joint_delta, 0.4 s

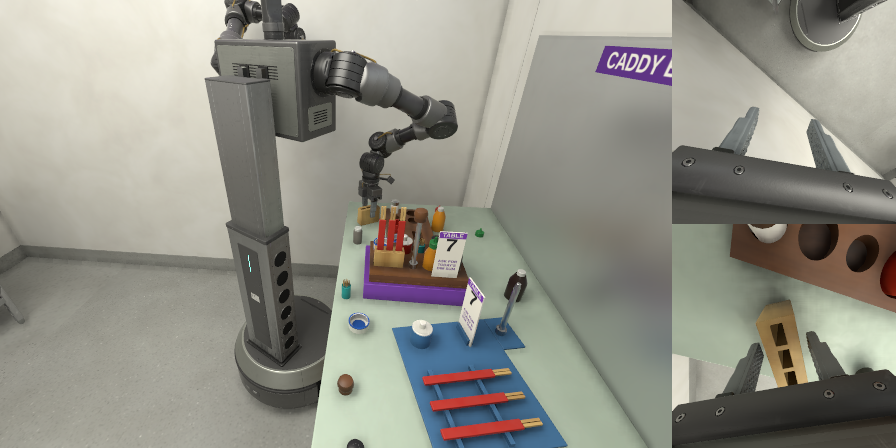R joints 65 35 -125 124 -57 -43 22, 267 -245 872, -1 0 -100, -49 -87 0, 54. L joints 128 38 -105 130 -77 27 -120, 410 240 1282, 1 -1 -100, -86 51 -1, 60. Torso joints 917. Base. Camera -762 -816 1507, 70 50 -51, 58 -81 0

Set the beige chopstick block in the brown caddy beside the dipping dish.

R500500500500500500500473 B500500500
